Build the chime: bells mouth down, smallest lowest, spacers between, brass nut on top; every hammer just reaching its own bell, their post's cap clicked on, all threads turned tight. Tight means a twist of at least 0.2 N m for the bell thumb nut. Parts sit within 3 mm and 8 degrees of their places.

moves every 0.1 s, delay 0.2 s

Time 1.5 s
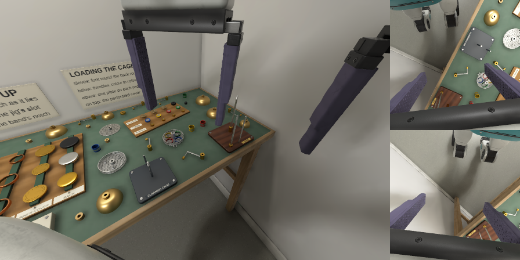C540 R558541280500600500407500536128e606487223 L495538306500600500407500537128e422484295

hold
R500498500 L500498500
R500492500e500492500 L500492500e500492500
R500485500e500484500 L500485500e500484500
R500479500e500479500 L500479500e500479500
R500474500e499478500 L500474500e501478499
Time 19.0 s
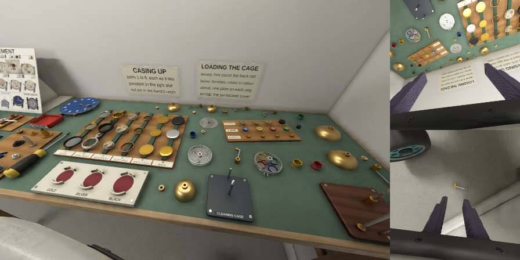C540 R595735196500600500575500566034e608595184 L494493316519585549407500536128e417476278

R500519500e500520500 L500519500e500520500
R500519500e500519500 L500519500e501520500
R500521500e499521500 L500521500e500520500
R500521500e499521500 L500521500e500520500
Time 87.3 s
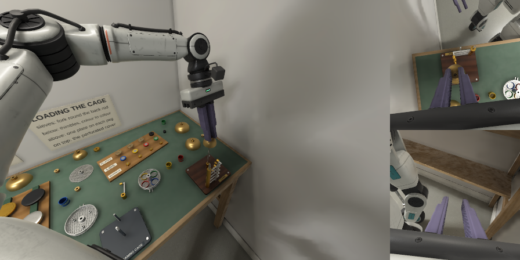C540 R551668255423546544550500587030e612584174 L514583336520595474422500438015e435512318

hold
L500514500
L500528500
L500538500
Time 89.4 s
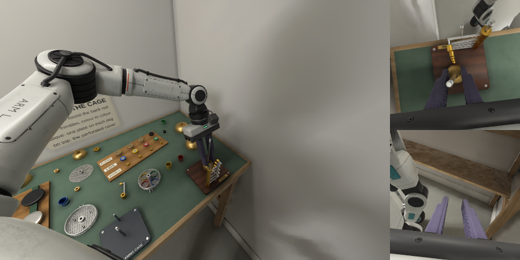C540 R551668255423546544550500587030e612584173 L514612336520594474422500438026e436525322

L496436500e496471490
L489441498500500501500
L468462495502500502500
L446487492503500503500
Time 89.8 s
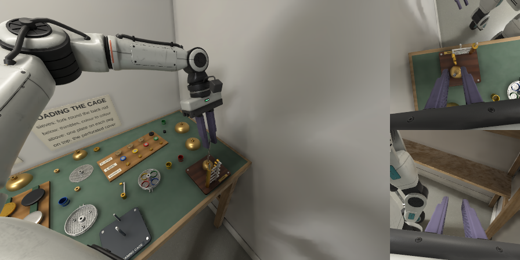C540 R551668255423546544550500587030e612584174 L513586336520595475422500438026e434513318

L435503491503500503500e443500482
L434508490503500503500e444505479
L435510489503501503500e446510476
L435510490503501503500
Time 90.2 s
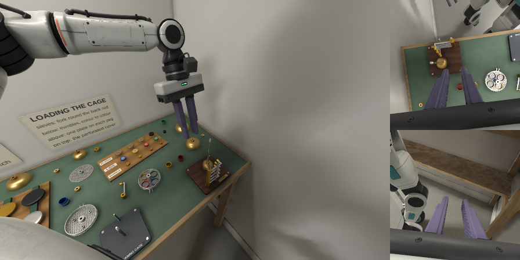C540 R551668255423546544549500587030e612584174 L494577333518596479422501438026e416509312

L434510490503500504500
L433510490503500504500
L434510490503500504500
L434510490503500504500
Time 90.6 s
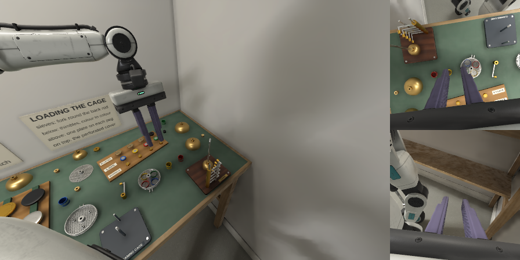C540 R551668255423546544550500587030e612584174 L465581329514598484422501438026e392516300

L434510490503501504500
L434510491503501504500
L434510491503500504500
L434510490503500505500
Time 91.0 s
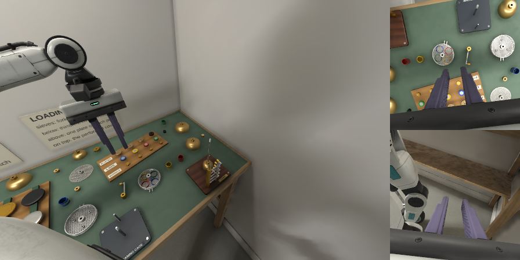C540 R551668255423546544550500587030e612584174 L437585325510599490422502438026e374533283

L434510490503500505500e490528460
L433510490503500504500e491514456
L432510490503500504500e492503455
L433509490503500505500e494495458
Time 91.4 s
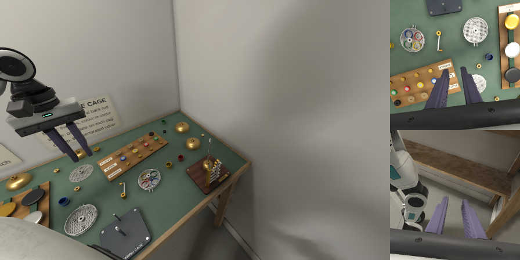C540 R551668255423546544550500587030e612584173 L409589321506600495422502438026e368551266

L433509491503500505500e496488461
L433509491504500504500e498481463
L432509491504500504500e499472467
L432508491504500505500e501480473
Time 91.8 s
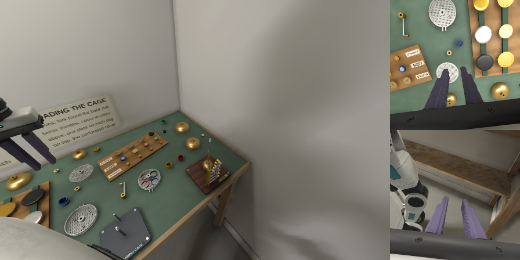C540 R551668255423546544550500587030e612584174 L380593316502600499422501438026e365550247

L433508491504501505500
L433509491504501504500
L432509491504500504500
L433511491504500504500
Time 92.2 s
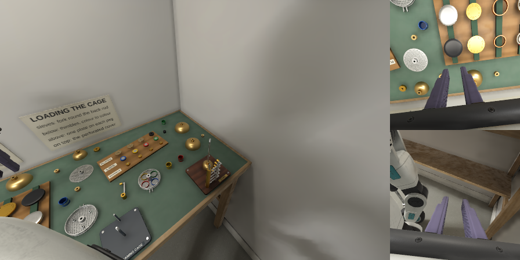C540 R551668255423546544550500587030e612584174 L348597312497600506421501438026e365543235

L439520491503500504500
L448530493503500504500
L468532496502500504500e500511504
L486528498
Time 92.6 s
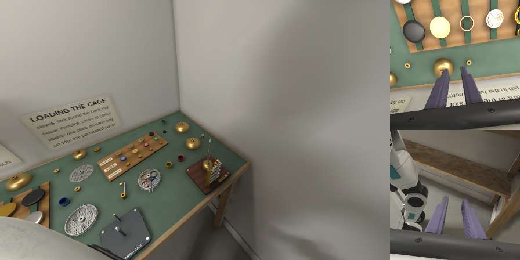C540 R551668256423546544550500587030e612584174 L324602308494599511422502438026e365543236

L495516500
L498506500
hold
hold
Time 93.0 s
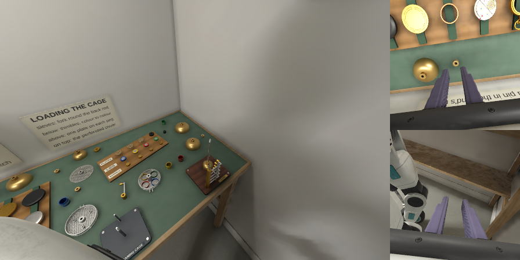C540 R551668255423546544550500587030e612584174 L316614307491599512421500438026e365547237

hold
hold
L498512500
L497524500
L498528500
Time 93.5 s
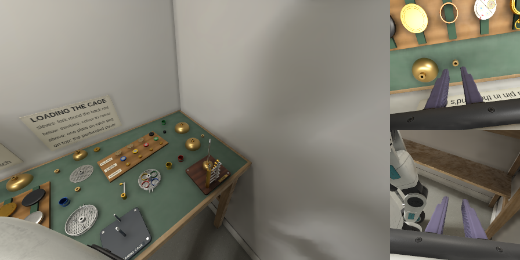C540 R551668255423546544550500587030e612584174 L316614307490599512421500438026e365547237

L500525500
L501516500
L500507500500500500474
hold
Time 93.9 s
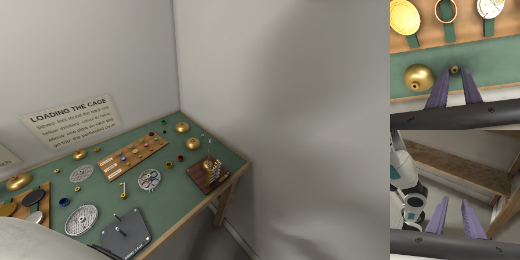C540 R551668255423546544550500587030e612584174 L315625307490599512422500438026e365549238

hold
hold
hold
hold
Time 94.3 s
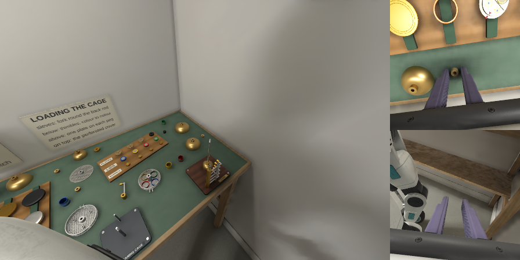C540 R551668255423546544550500587030e612584174 L315627307490599512422500438020e365550239

L500497500
L500480500
L502461500
L511449501
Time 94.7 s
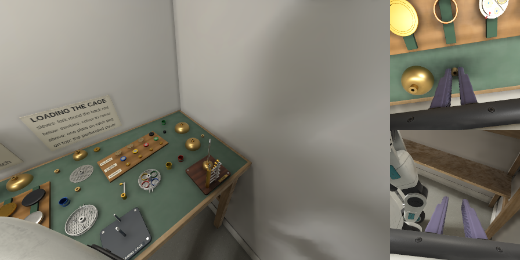C540 R551668255423546544550500587030e612584174 L315626307490599512421500438014e365550239

L522447503e499489494
L538458507
L552472509
L561484510
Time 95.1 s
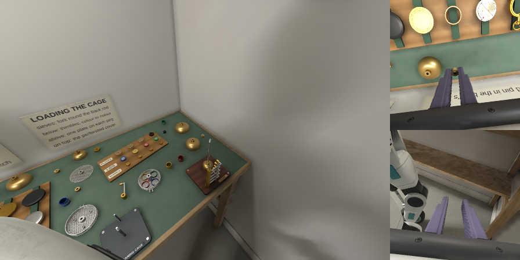C540 R551668255423546544550500587030e612584174 L319606308490599512421500438014e365545235

L564491511
L565495511499500498500e499501504
L565495511e498502510
L565494512e498502514
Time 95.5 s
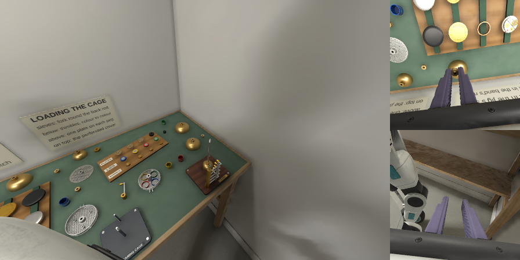C540 R551668255423546544550500587030e612584174 L344597312489599512422499438014e366543231

L565493512e497499518
L565494512e497497526
L565495511500500499500e498497533
L564494511e500498540
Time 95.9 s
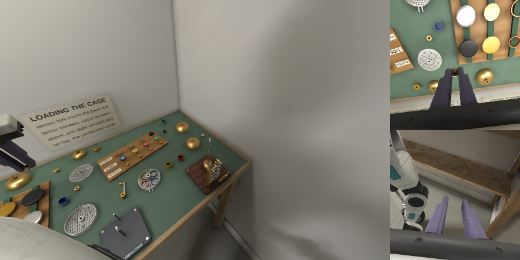C540 R551667256423546544550500587030e613583174 L372594317490599512422499438014e365542237

L564494511e502499546
L564494512
L563494512
L563494511
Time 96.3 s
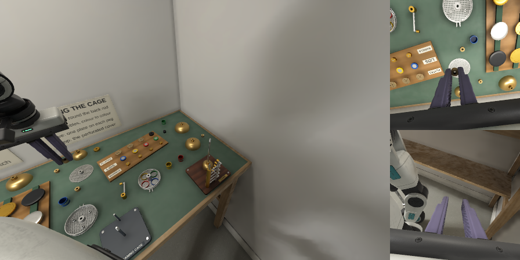C540 R551668256423546544550500587030e612584174 L399591322490599512422499438014e365542254

L563494511
L563494511
L563494511
L563494511e544492555
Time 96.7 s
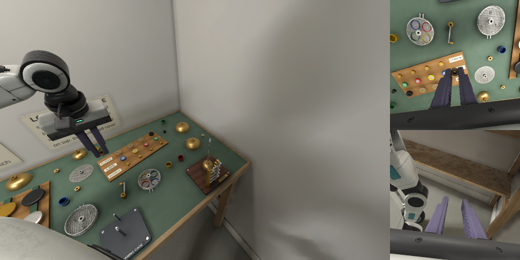C540 R551668255423546544550500587030e612584174 L431588327490599512422499438014e376539286

L564494512
L564493512
L563494511e553486536
L563494511e555480529
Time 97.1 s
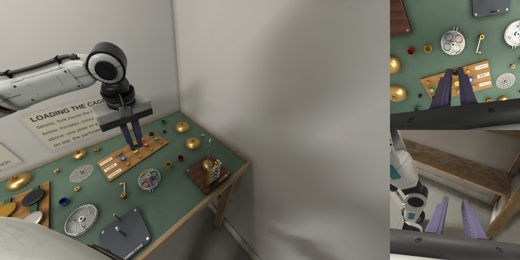C540 R551668255423546544550500587030e612584174 L455586331490599511422499438014e391536304

L563493512e555476522
L563493512e557480517
L561493512e559489513
L553495510e551494508
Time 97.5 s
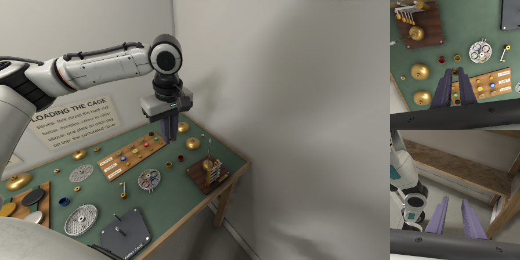C540 R551668255423546544550500587030e612584174 L486583337490599511422499438014e423526320

L543497508e540495503
L529497506
L516498504
L507499502
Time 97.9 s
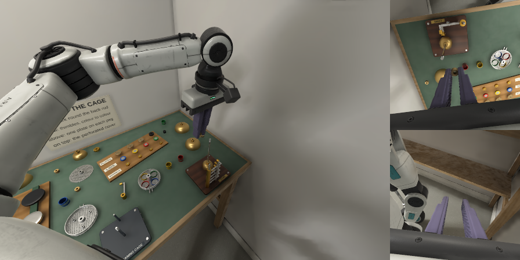C540 R551668255423546544549500587030e612584174 L507581340490599511422499438014e442524322

hold
hold
hold
L505501493
